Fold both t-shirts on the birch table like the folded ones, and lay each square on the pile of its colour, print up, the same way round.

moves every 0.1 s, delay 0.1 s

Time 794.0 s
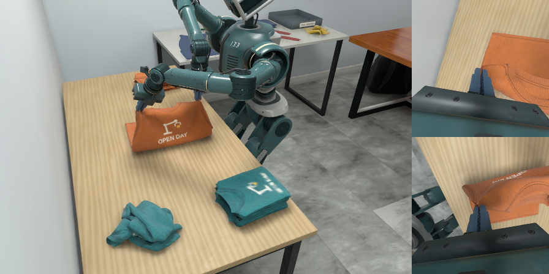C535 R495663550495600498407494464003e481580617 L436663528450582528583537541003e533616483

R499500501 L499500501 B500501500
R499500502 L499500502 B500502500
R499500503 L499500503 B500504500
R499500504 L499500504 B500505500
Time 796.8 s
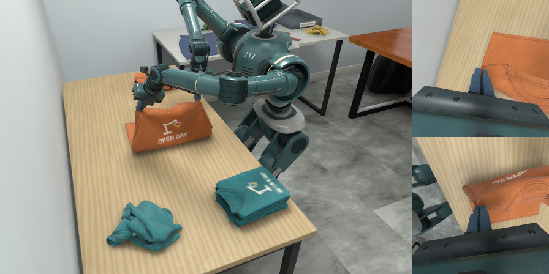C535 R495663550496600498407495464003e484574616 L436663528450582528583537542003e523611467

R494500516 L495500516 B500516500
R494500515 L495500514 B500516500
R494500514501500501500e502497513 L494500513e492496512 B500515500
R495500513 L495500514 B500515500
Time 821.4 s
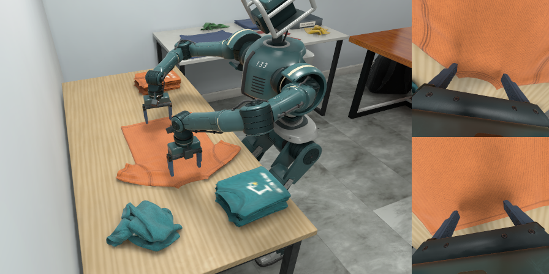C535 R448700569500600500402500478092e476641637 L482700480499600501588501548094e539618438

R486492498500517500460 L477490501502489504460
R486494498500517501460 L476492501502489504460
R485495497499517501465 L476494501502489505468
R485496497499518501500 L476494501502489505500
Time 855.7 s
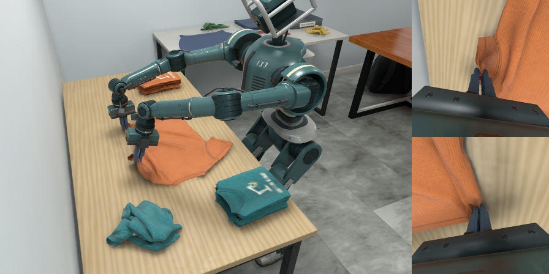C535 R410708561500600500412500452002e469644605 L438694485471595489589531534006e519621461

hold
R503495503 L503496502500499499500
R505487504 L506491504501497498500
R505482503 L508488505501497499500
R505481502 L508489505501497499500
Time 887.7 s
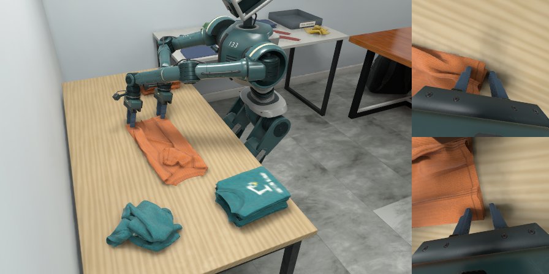C535 R448708589483596476449513585040e451650676 L414708569484596476449513585039e487634550

R503503494 L503503495
R504502493 L503502493
R503502495 L502502494
R502503496 L502503496
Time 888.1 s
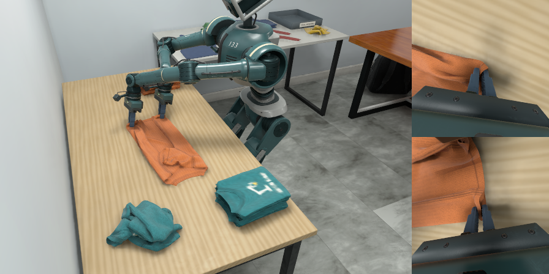C535 R449708587484596476449513585007e451651675 L415709567484596475449514585005e487633548

R502503496 L502504495500500500500
R503503496 L503504494
R502503497
L501503497
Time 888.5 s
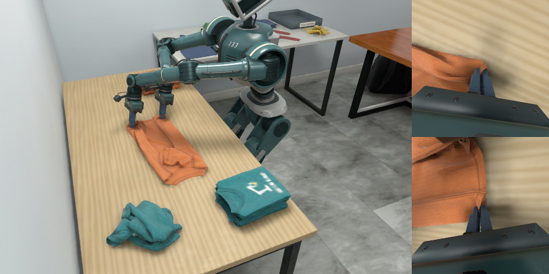C535 R450708585484596475449514585004e450651673 L416709566484596475449513585004e487632546

R500504500
hold
R500503500 L500504499
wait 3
R503494495502501500500 L503494494501500501500
R506485489503502501500 L506485488502501501500
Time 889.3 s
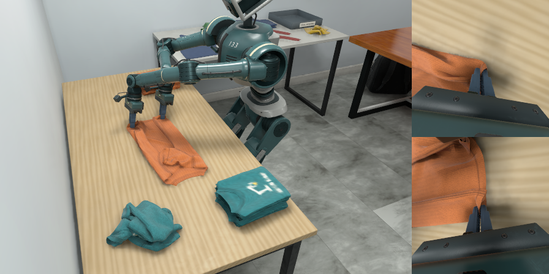C535 R450708585484596476449513585004e450651671 L416708566484596475449513585004e487630543

R508479485503501502500 L507479484503501501500
R508478485502501502500 L509479486503500501500
R508480485502501501500 L509480486503500501500
R509481484503501501500 L508480485502501501500
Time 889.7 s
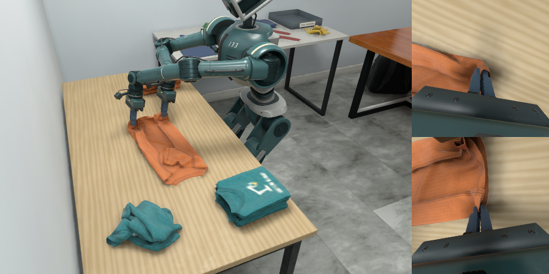C535 R453700578482596479450509586004e448648662 L420700559482596479450509586004e490621531

R509481484 L508480484502501501500
R509481484502500501500 L509482484502501501500
R509482483502500501500 L509482484502500501500
R509482483502501501500 L509483483502500501500
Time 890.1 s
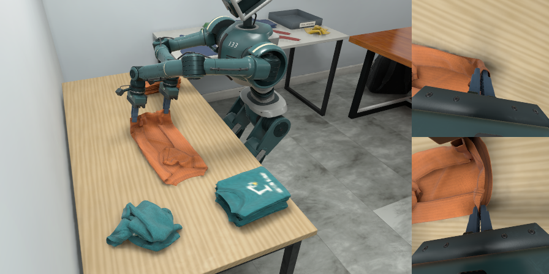C535 R457691571480597483451505587004e447644651 L423691552479596483451505587004e494614520

R510482483502501501500 L510483483502501501500
R510482483502500501500 L510483482503501501500
R510483483502501501500 L509483482
R509485484502501501500 L509485484502500500500
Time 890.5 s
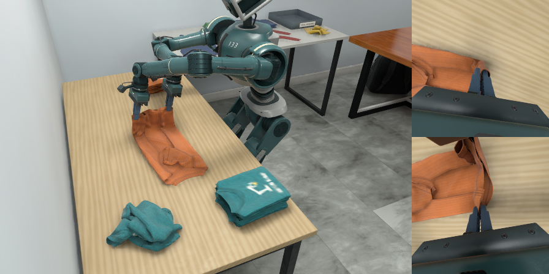C535 R462683564478597486452502588004e448639640 L428684544478596486451501587004e501609511

R505491490 L506491491
L502497497
R500500500
hold
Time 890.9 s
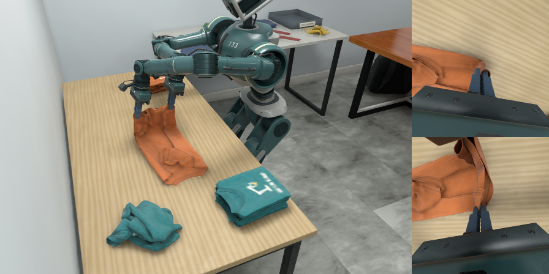C535 R463680560478597488452500588004e449637636 L430680541478597487451500587004e503608508

hold
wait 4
B499503500
B499507500
B498512500
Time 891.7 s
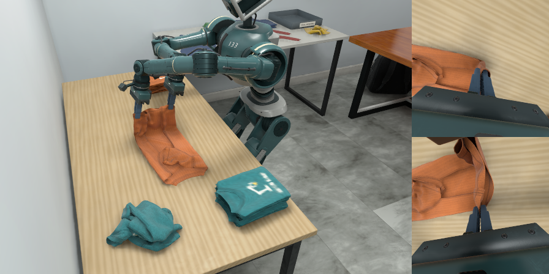C535 R464680560478597488452500588004e450637635 L430680541478597487451500587004e503608507

B498517500
B497522500
B496527500
B496530500
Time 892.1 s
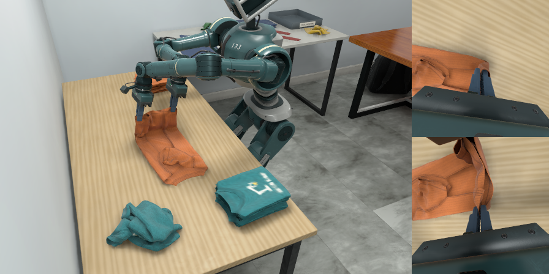C535 R468680552478597488452500588004e454637627 L434680533478597487451500587004e508608499

B496533500
B495534500
B495535500
B495536500
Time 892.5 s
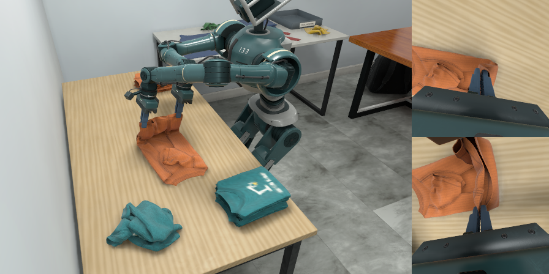C535 R475680539478597488452500588004e462637613 L441680520478597487451500587004e515608486

B495535500
B495534500
B495532500
B496529500
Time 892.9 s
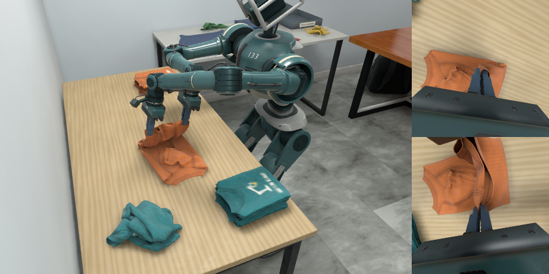C535 R483680526478597488452500588004e469637600 L449680506478597487451500587004e523608472

B497525500
B497521500
B497517500
B498512500
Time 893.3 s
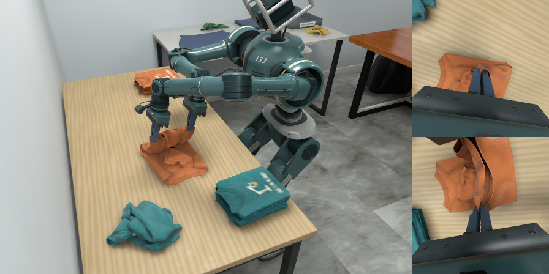C535 R488680516478597488452500588004e474637591 L454680497478597487451500587004e528608464

B499506500
hold
hold
hold
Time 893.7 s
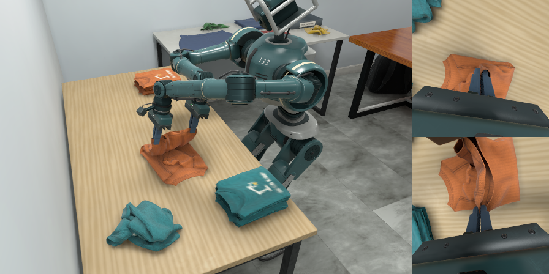C535 R489680514478597488452500588004e475637590 L455680495478597487451500587004e528608462

hold
hold
hold
R503505494502500500500 L503505494502500500500
R507510488504501499500 L506510489504501499500
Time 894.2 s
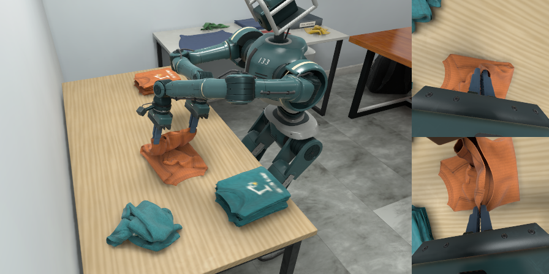C535 R489680514478597488452500588004e475638588 L456680495478597488451500587004e529608461

R508512486505501499500 L508512486505501498500
R508511486505500499500 L507511486505501499500
R507511487504500499500 L507511487505501499500
R507511487504501499500 L507511487505501499500
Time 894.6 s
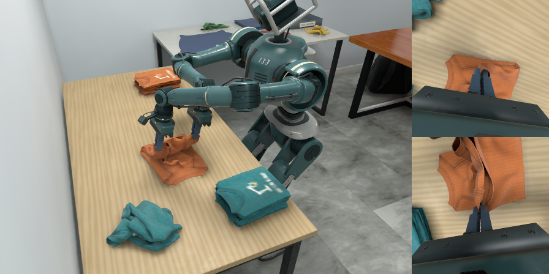C535 R493685508480598495453494588004e479639579 L459685489479598495453495588004e533612455

R507512487504501499500 L507512487505501498500
R508512487504500499500 L508512487504501498500
R507513487503500499500 L507513488504500499500
R507513487503500499500 L507513488504500499500
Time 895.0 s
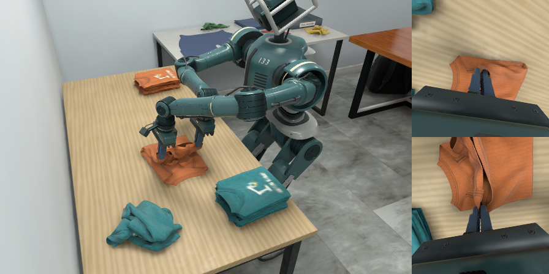C535 R496690503481598501454490588004e483640573 L462690484482598501454490588004e536615451

R507513488503500498500 L507513487504500499500
R507513488504501499500 L507514488504500499500
R507513488503501499500 L507513488503500499500
R508514488503500499500 L507513488503501499500
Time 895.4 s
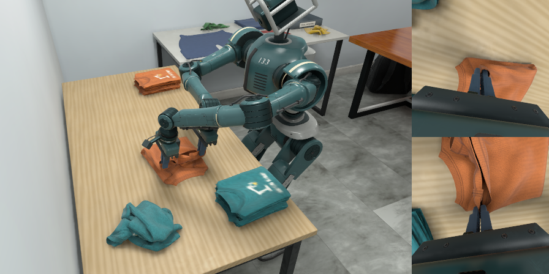C535 R499697496483598507454486588004e489643564 L465697478483598508454485587004e541621445

R507514488503500500500 L507513488
R506512489 L506513488502500500500
R504507493501500500500 L504508493
L501502498
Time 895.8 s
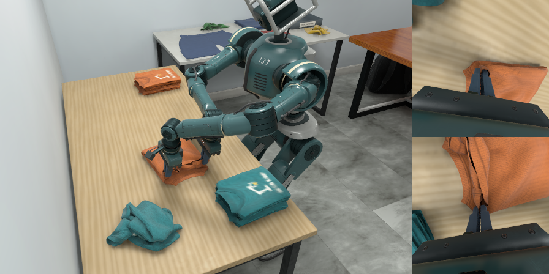C535 R502702492484598511454483587004e495645558 L468703472484598511454483587004e544624443

hold
hold
R500500500
R500501497498500499514 L500500498499500499514
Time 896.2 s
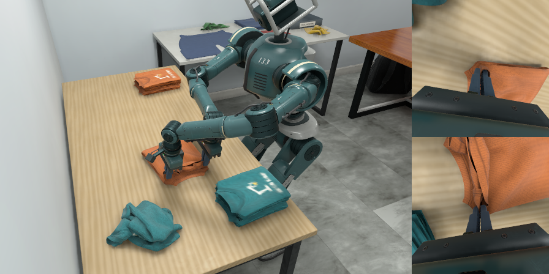C535 R502702491484598511454483587004e495645558 L468703472484598511454483587004e544624443

R501502492494499497500 L501501492495500497500
R503501488491499495500 L503501488492499495500
R505499486490499495500 L505499486490499494500
R507497487490499495500 L506496487490499495500
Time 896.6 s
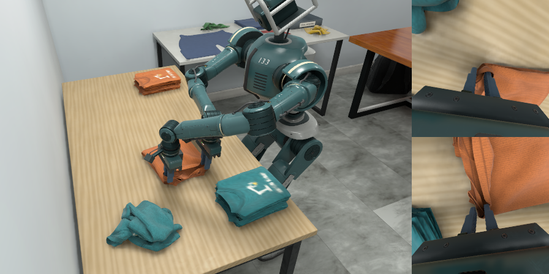C535 R503703487490600499452496588018e494646560 L469703468491600500452495588018e541622445

R507494488491499495500 L506494488491499495500
R505492491493500496500 L505492491493499496500
R503489494495500497500 L503488494495499497500
R501487498497499498500 L502487498496500498500
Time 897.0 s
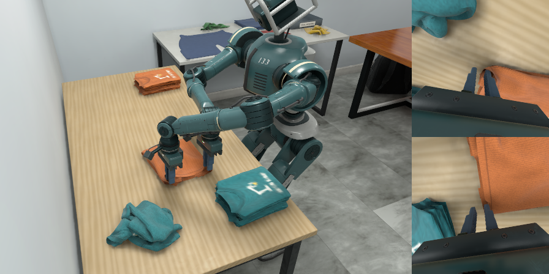C535 R506699482496599488452508587018e492647562 L471699464497599489451508587018e540619446

R499487502 L500487501e498488504
R498488504 L498488504e499491503
R497488505 L496488506e498495503
R496488506 L496488507
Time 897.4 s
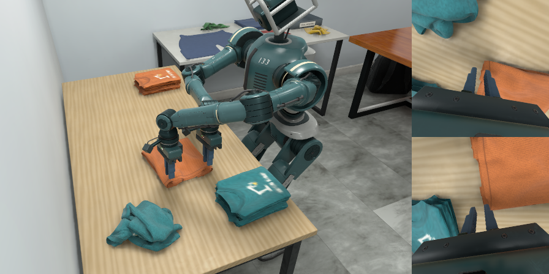C535 R505694484497599487451510587018e490645563 L471694465497599487451510587018e539615447

R496488507 L496488507501500500500
R496488507 L496488507
R497488506 L497488506
R497491505501500500500 L497490505
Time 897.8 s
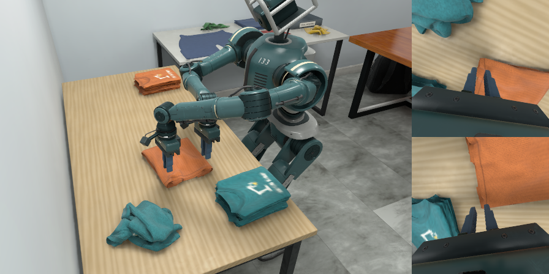C535 R503688487497599487451510587018e487642566 L469688468497599488451509587018e538613449

R498496503
hold
R500500500
hold
R497500505500500501524 L497500506500500501524
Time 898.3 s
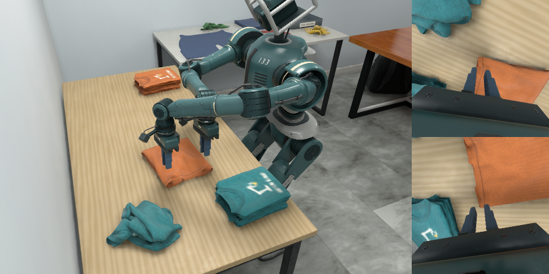C535 R503687488497599488451509587018e487641566 L469687469497599488451509587018e538612450

R489500516500500502500 L489501516500500502500
R483501525500500502500 L483501525500500502500
R481501528500500503500 L482502528500500503500
R482501527500500503500 L482502527499500503500
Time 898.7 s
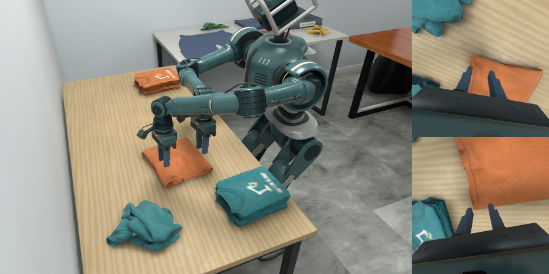C535 R499687494495599488451508587039e483642572 L464687475495599488451508587040e534613453

R482501526500500502500 L482501527499500503500
R482502527500500502500 L482501528500500503500
R482502527500500503500 L482502527500500503500
R483502527499500503500 L483502526499500503500
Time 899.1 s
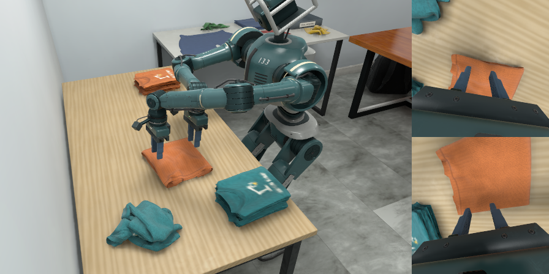C535 R490688507490599487450506587042e476642588 L456688489490599488451506587042e525615464

R483503527499500502500 L484503527
R485505527498500501500 L486505528498499501500
R487507527496499500500 L487507527495499501500
R488508527494499499500 L488508527494499500500
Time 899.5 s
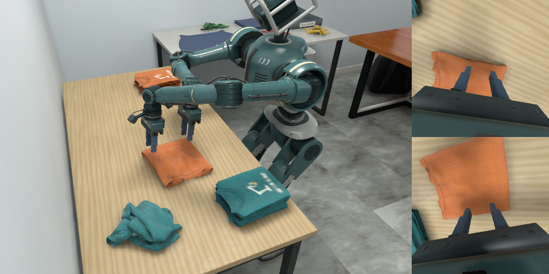C535 R483689519487598484450508586042e473644603 L449690501488598485450507586042e518618477

R489509526494499499500 L490509527494499499500
R491512524495499499500 L491511524494499499500
R492515521495499499500 L492514520494499500500
R494519516495499499500 L494519516495499500500
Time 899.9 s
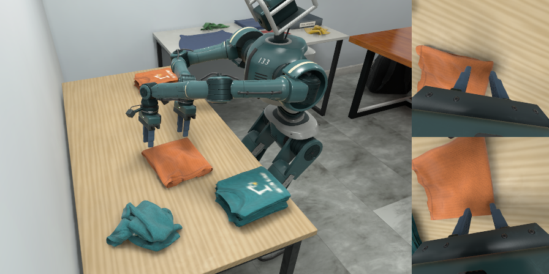C535 R479693529489596476449515585042e473647616 L445693511490597476449515585042e514622489

R496524510 L496524510497500499500
R498522506499500499500 L498522505
R499511502 L499511502
hold
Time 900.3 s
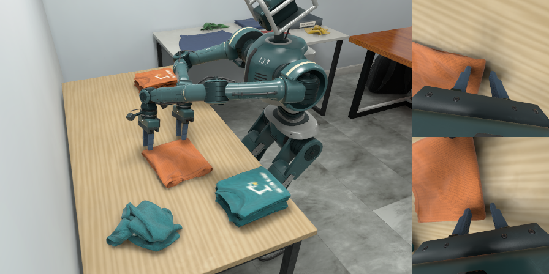C535 R477703535491595471449520583042e476652625 L443703516491595472448520583042e513630499

R500500500
hold
R500503500 L500503499
R500510499 L501511499
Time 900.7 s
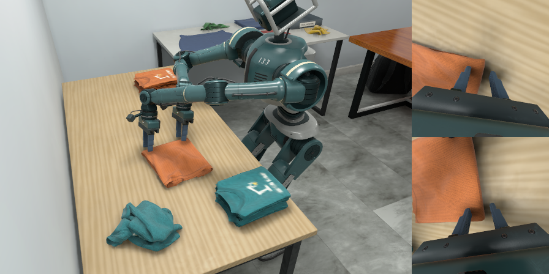C535 R477703535491595471449520583042e476652625 L443703516491595472449520583042e513630499

R500514499 L501514499
R500510500 L500510499
R501504500 L500504499
R500503500 L500503500
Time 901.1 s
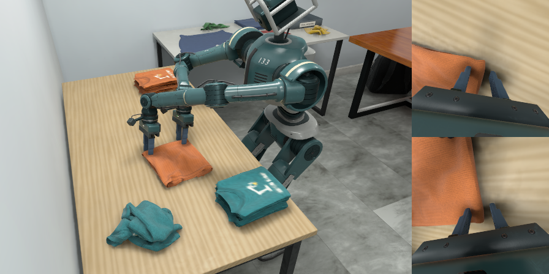C535 R477707534491595471449520583042e477654625 L443708515491595472448520583042e513633500

R500503500 L500503500
hold
L500502500
R500503500 L500503500
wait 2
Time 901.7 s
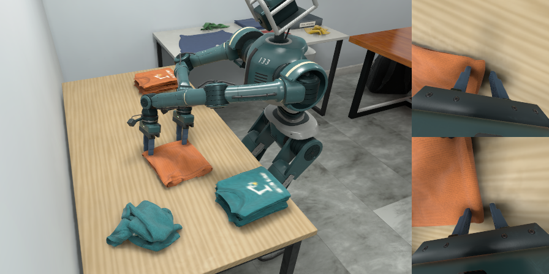C535 R477708534490595471449520583042e477654625 L443708515490595472448520583042e513633500

R500503500500500500460 L500503500500500500460
R501503498500500500460 L501503498500500500460
R502503496500500500460 L502503496500500500460
R503503495 L502502496
R504503494499499499500 L502503496
